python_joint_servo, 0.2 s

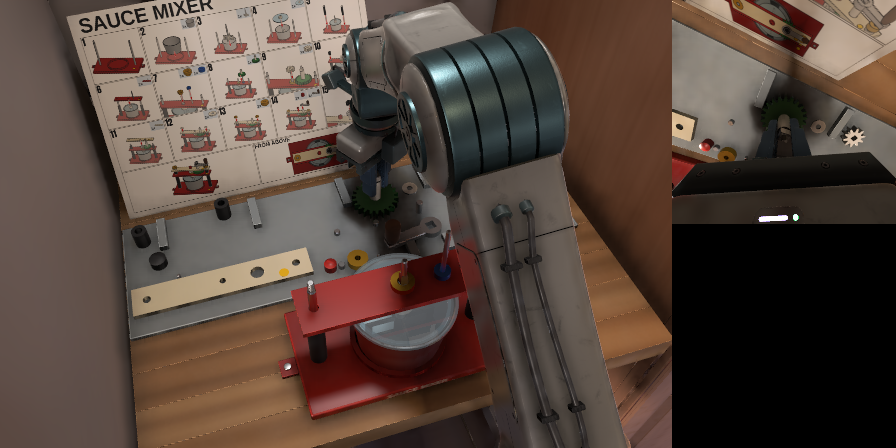R joints 3 37 -11 89 7 55 -36, 616 -100 930, 0 -1 -100, 35 -94 1, 16. Torso joints 489. Camera 60 196 1599, 59 -24 -77, -42 -91 -4
arm.servo_j([0.049, 0.641, -0.185, 1.545, 0.126, 0.965, -0.631])
arm.gripper.move(0.016)
torso.move(0.489)

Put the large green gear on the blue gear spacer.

arm.servo_j([0.047, 0.609, -0.188, 1.534, 0.118, 1.006, -0.626])
arm.gripper.move(0.000)
